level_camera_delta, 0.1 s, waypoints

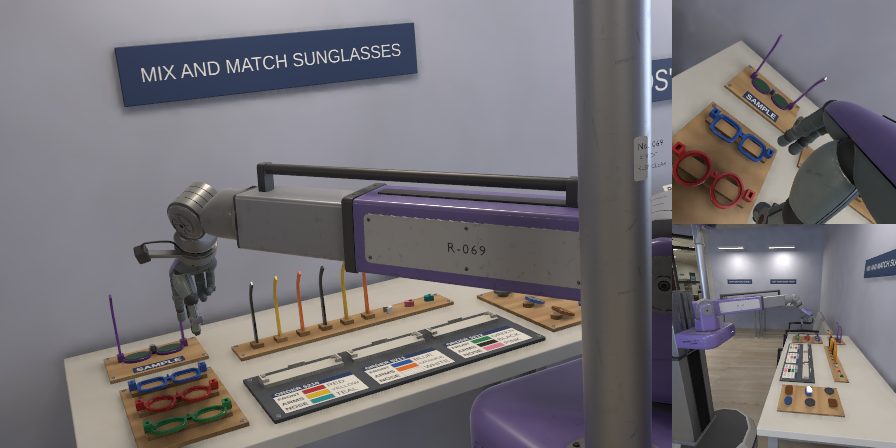R -284 388 1088, 0 100 -1, -41 1 91, 62, tips 15 9 122, 23 86 123, 6 86 123, -9 32 78, -19 32 71. Base. Camera 534, -2 22 97, 99 10 0

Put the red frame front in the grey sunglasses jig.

R497549504501502500501t499499500i500500500m500500500r499500500l501500500 B500500500
